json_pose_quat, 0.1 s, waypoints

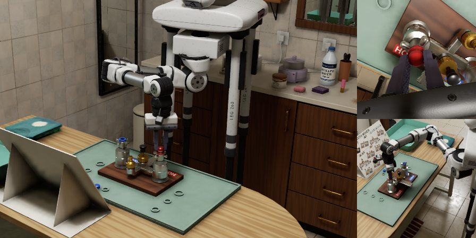R 696 35 164, 0 0 -100, 51 -86 0, 21. Base. Camera 2271 661 935, -88 -31 -36, -35 94 3
{"arm": {"position": [0.696, 0.035, 0.164], "rotation": [0.001, 0.965, 0.263, -0.001], "gripper": 0.021}, "base": [0.000, 0.000, 0.000]}

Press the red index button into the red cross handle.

{"arm": {"position": [0.696, 0.035, 0.157], "rotation": [-0.002, 0.965, 0.262, 0.000], "gripper": 0.010}}
